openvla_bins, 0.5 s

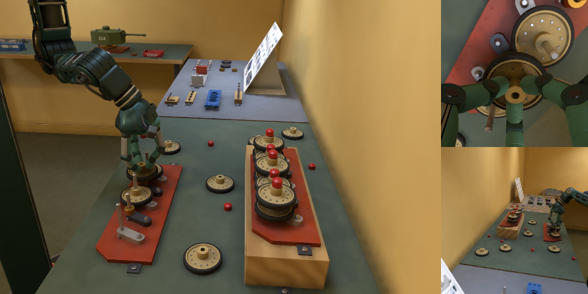R -188 40 825, -1 89 46, -100 0 -3, 16, tips 0 -15 152, 14 8 152, -15 9 152. Base. Camera 500, 2 -89 -46

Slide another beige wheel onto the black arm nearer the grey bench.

127 141 134 128 128 128 32 128 117 133 141 135 136 115 135 135 128 128 128
